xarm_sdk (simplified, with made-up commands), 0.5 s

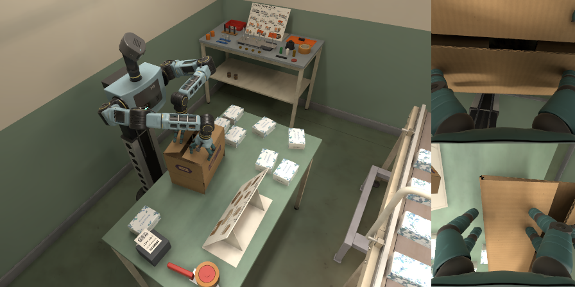R 540 -98 275, -22 -6 -97, -95 -23 23, 81, tips 19 -48 131, 19 49 131, -19 49 131, -19 -48 131. L 377 -25 286, 0 -1 -100, 23 -97 1, 112, tips 19 93 114, 19 -94 113, -19 -91 115, -19 94 113. Base. Camera 1190 -834 1338, -42 56 -72, 83 55 -6
right.set_servo_cartesian([539.7, -98.4, 275.2, 166.9, -0.3, -76.5])
right.set_gripper_position(616)
right.move_thumb(18.5, -47.8, 131.5)
right.move_index(18.6, 49.3, 131.1)
right.move_middle(-18.6, 49.2, 131.0)
right.move_ring(-18.6, -47.9, 131.1)
left.set_servo_cartesian([377.5, -25.4, 285.7, 179.4, 0.0, 13.5])
left.set_gripper_position(850)
left.move_thumb(18.6, 93.4, 113.6)
left.move_index(18.6, -94.0, 113.1)
left.move_middle(-18.6, -91.5, 115.1)
left.move_ring(-18.6, 94.1, 113.4)
base.move(0.0, 0.0, 0.0)

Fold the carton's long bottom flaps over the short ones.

right.set_servo_cartesian([536.6, -104.2, 382.9, 185.2, 0.2, -76.5])
right.set_gripper_position(474)
right.move_thumb(18.5, -36.8, 131.5)
right.move_index(18.6, 37.0, 131.0)
right.move_middle(-18.6, 36.0, 131.0)
right.move_ring(-18.6, -35.9, 131.1)
left.set_servo_cartesian([376.9, -26.5, 415.9, 179.8, 0.1, 13.8])
left.move_thumb(18.6, 74.0, 126.8)
left.move_index(18.6, -75.7, 125.2)
left.move_middle(-18.6, -73.8, 127.0)
left.move_ring(-18.6, 77.8, 123.5)
